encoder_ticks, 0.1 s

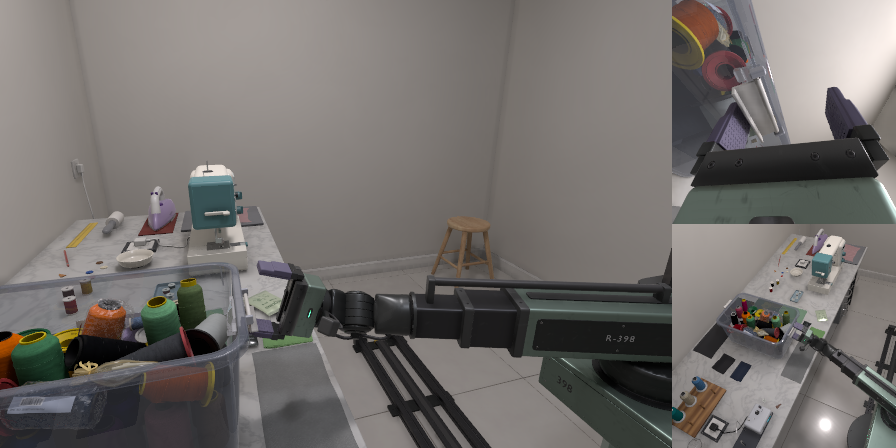R joints 21 66 61 133 -28 -40, 714 -190 212, 95 0 32, -32 0 95, 94. Torso joints 423. Base. Camera 758 386 520, -28 -91 -31, -96 30 0
2289,66,61,3561,1729,1598,94,423,0,0,2048

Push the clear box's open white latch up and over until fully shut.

2288,66,62,3582,1721,1579,94,423,0,0,2048
